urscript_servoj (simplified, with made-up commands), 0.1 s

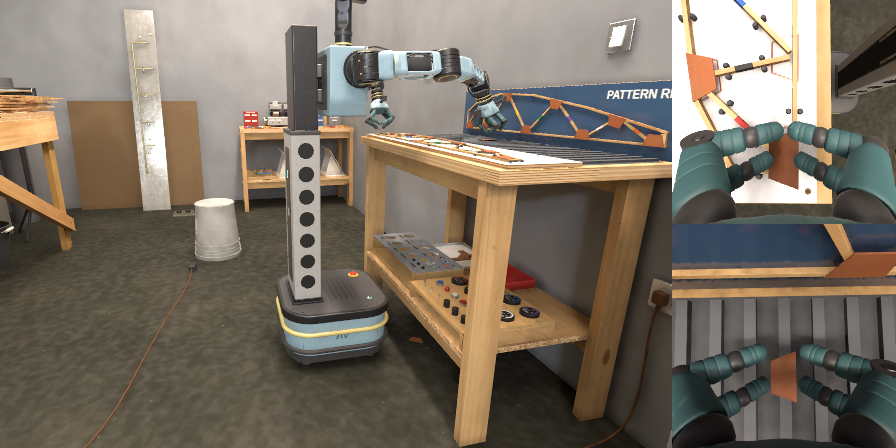R joints 94 5 -105 49 -96 64 -41, 681 -46 884, 42 0 -91, -1 -100 0, 28, tips 19 -22 109, 19 22 109, -19 22 109, -19 -22 109. L joints 100 103 -103 138 -73 75 -148, 306 267 891, 0 -42 -91, -100 0 0, 2, tips 19 10 106, 19 -8 105, -19 -18 110, -19 18 110. Torso joints 621. Base. Camera -354 -1566 998, 23 93 -28, 97 -24 0
right: servoj([1.6454, 0.0806, -1.8403, 0.8522, -1.6679, 1.1133, -0.7199])
right: rq_move(192)
right: set_thumb([0.019, -0.022, 0.109])
right: set_index([0.019, 0.022, 0.109])
right: set_middle([-0.019, 0.022, 0.109])
right: set_ring([-0.019, -0.022, 0.109])
left: servoj([1.7501, 1.7970, -1.8059, 2.4012, -1.2795, 1.3143, -2.5803])
left: rq_move(249)
left: set_thumb([0.019, 0.010, 0.106])
left: set_index([0.019, -0.008, 0.105])
left: set_middle([-0.019, -0.018, 0.110])
left: set_ring([-0.019, 0.018, 0.110])
set_torso([0.621])
set_base([0.000, 0.000, 0.0000])

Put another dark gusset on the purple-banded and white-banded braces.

right: servoj([1.6318, 0.0800, -1.8458, 0.8509, -1.6737, 1.0995, -0.7202])
left: set_middle([-0.019, -0.009, 0.105])
left: set_ring([-0.019, 0.009, 0.105])
set_base([0.000, 0.000, 0.0004])
